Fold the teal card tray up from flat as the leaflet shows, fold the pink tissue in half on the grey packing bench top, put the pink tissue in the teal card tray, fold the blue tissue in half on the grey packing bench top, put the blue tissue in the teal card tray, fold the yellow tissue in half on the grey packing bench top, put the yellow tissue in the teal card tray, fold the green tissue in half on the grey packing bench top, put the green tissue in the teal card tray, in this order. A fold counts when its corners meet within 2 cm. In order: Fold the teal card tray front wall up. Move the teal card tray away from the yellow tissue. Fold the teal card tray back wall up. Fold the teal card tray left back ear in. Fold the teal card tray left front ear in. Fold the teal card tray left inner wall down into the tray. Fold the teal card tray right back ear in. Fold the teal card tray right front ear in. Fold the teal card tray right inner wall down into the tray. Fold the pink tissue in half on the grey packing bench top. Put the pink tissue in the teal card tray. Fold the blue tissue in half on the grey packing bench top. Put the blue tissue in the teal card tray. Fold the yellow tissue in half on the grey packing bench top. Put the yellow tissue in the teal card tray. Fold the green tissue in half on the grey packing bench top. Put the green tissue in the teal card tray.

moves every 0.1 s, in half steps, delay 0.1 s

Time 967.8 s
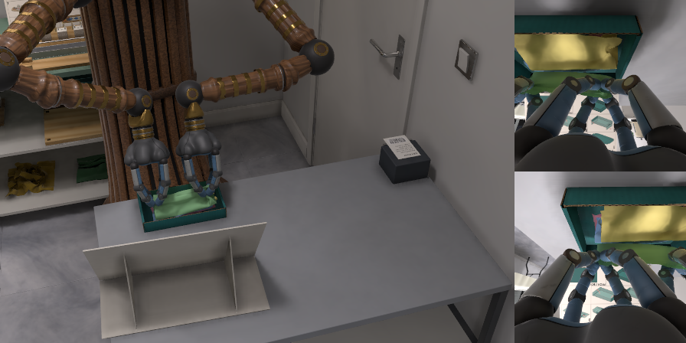C540 R421817593514585449584462460007t500488679i512500679m499514679r486500678e342699578 L457816603514585449552537577008t500514678i512502677m499487678r488499678e541750685

R495514525 L494514523
R495510521 L496510519
R496506515 L497506514
L498502508
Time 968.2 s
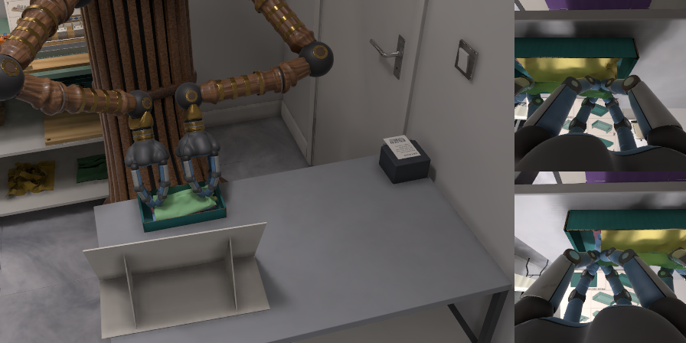C540 R420820597514585449584462460007t500488679i512500679m499514679r486500678e342705578 L456820607514585449552538576008t500514678i512501678m499487678r488499678e540753687

hold
hold
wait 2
R502498503 L502498503
L503498505
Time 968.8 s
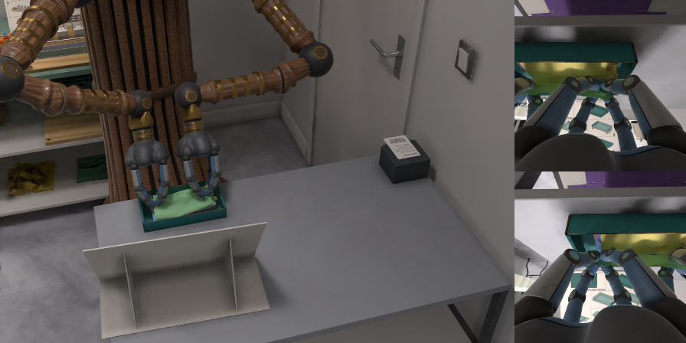C540 R420821598514585449584462460007t500488679i512500679m499514679r486500678e343706579 L456821609514585449552537577008t500514678i512501678m499487678r488499678e540754687

R502498503
hold
hold
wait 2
R501498502504498502500t500500499i500501500m501500500r498500501 L500498500503500501500t500499500i499499499m501503498r502501499
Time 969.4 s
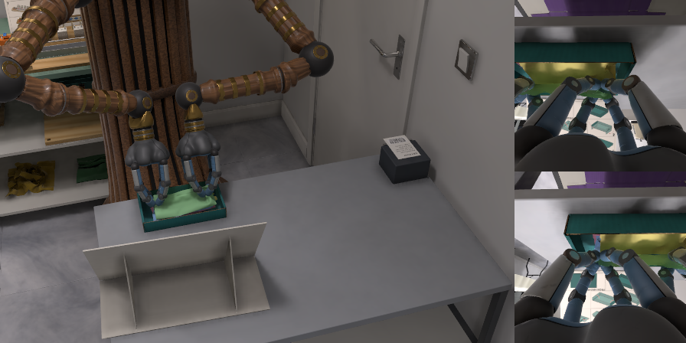C540 R420821599514585449584462460007t500488679i512500679m499514679r486500678e343706579 L456821609514585449552537577008t500514678i512501678m499487678r488499678e541753687

R502496499507498503500t500492500i508500500m501508500r491500501 L502496499507500503500t500507500i508499500m501494499r493501500
R502496496515500504500t500481500i519500500m501518500r482500501 L502496496516500506500t500515500i520499501m501482500r481500501
R502494496525500507500t500481500i523500500m500522500r480500500 L502496496525500507500t500521501i524499502m500477501r476500501
R503494498527500508500t500484500r485500500e496444498 L501494497527500508500t500516501
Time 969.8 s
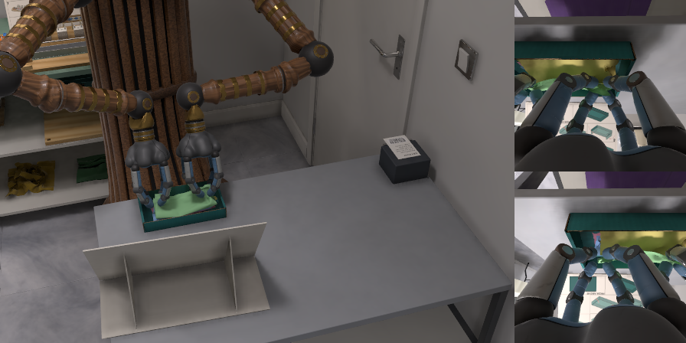C540 R420821598513588454585466459022t500479679i519500679m500521679r478500679e342702578 L456821608513588454552533579021t500521678i519500677m500481677r481500677e540753686

R504492502529500507500m500509500 L500494500527500508500r490500501
R503490505530500508500i504500500 L498490504527500508500
R502488506529500507500 L496488505527500508500
R502480506526500506500 L499480506525500507500
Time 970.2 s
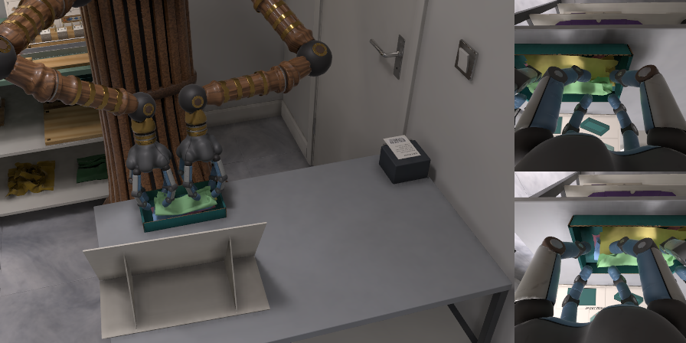C540 R420820599506597476586483453055t500463679i537500679m500537679r463500679e341691578 L456819609507597476550517585054t500537679i537500679m500463679r463500679e539750682

R500470507521500505500e509446503 L499470506521500505500e497480478
R501456504515500504500 L501458504515500504500e500474476
R500444500512500504500 L503446501511500502500
R493438497 L508438502506500501500
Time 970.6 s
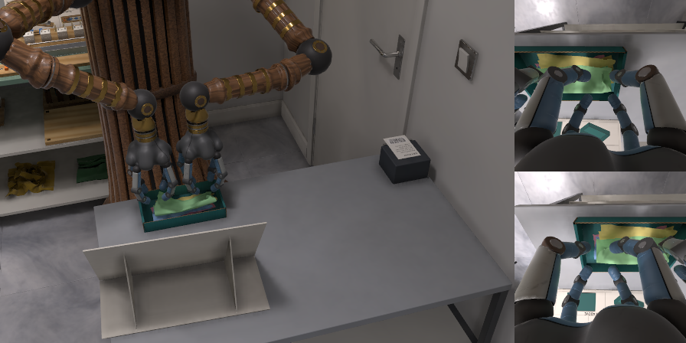C540 R420812600503599490587492451055t500463679i537500679m500537679r463500679e342679579 L455812610503599490549507587055t500537679i537500679m500463679r463500679e538746678

R489440495e473458514 L511440502
R492462498e477484509 L511462502
hold
hold
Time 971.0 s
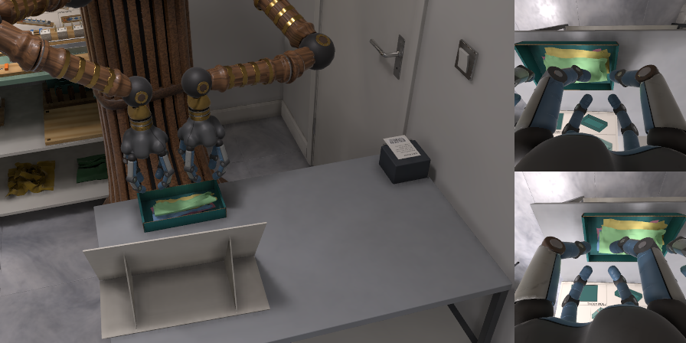C540 R419802599503600492587494451055t500463679i537500679m500537679r463500679e337670582 L457802610502600491549506587055t500537679i537500679m500463679r463500679e540741676

R501500502
hold
hold
hold
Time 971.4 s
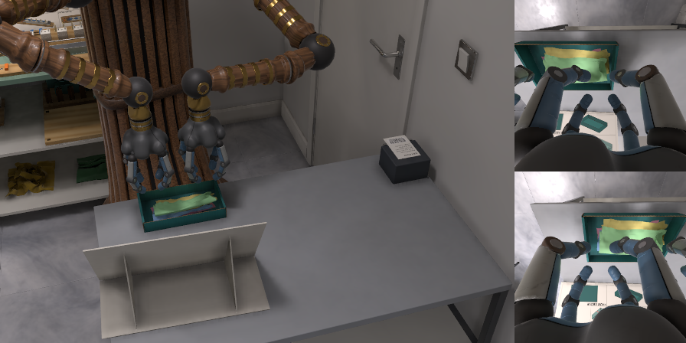C540 R419803599502600492587494451055t500463679i537500679m500537679r463500679e337670582 L457803609502600492549506587055t500537679i537500679m500463679r463500679e540741676

L499498506
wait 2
L501500502
hold
R502472499t500502499i499500499m500498499r502500499 L521492512t500505500i506500500m500494500r494500500
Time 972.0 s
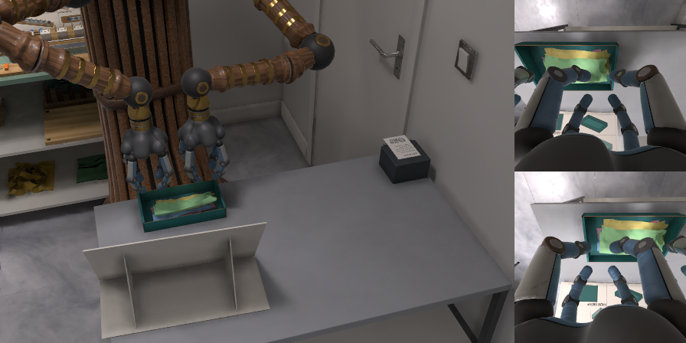C540 R419803599502600492587494451055t500463679i537500679m500537679r463500679e337670582 L457803610503600492549506587055t500537679i537500679m500463679r463500679e540741676

R506426491t500505498i494500498m500494498r507500498e471472515 L558482528t500511500i511500500m500489500r489500500
R510394479503502501500t500501500i499500500m500499500r501500500e455458523 L585478543t500511500i512500500m500488500r488500500
R514392464t500502499i496500499m500496499r504500499e456478521 L589482553r492500500
R520400445t500505498i493500497m500493497r507500497e469488514 L588490554
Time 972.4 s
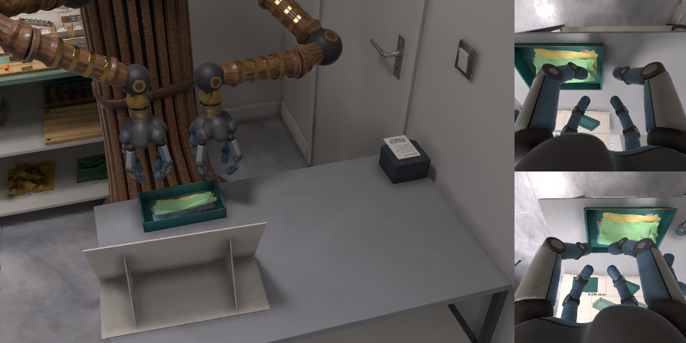C540 R420789596502600493586494450048t500466678i534500678m500534678r467500678e331664585 L468800615503600491549506587074t500547679i546500679m500454679r454500679e548740685

R523412431503502501500t500499500i501500500m500501500r500500501e488480511 L588494554
R527422419t500501500i499500500m500498500r502500500 L587498556
R534430411503500501500t500503499i496500499m500495499r505500498e509518492 L587500556e548490591
R535440406503500501500t500506498i492500497m500492497r508500496e516536481 L586500558e545486590
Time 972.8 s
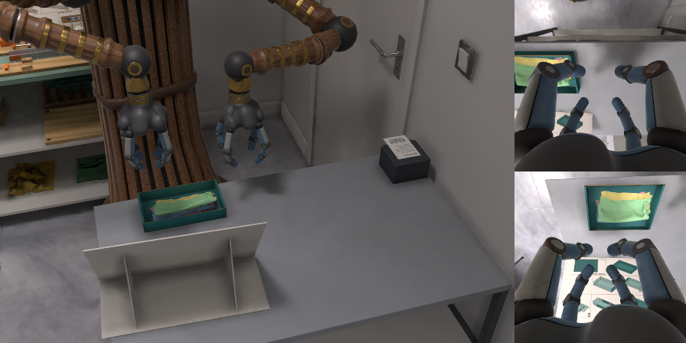C540 R423772584502600494586495449045t500467677i532500677m500531677r469500677e327659588 L485798625502600491550507587080t500549679i550500679m500450679r450500679e560739704

R534452401501502502500t500497502i504500502m500505502r494500502e534524482 L584502559e538488595
R536458397501502502500e548512482 L584502559e532490597
R535464396e554512480 L585504560e526486598
R537470395500502500500e559516479 L564502548
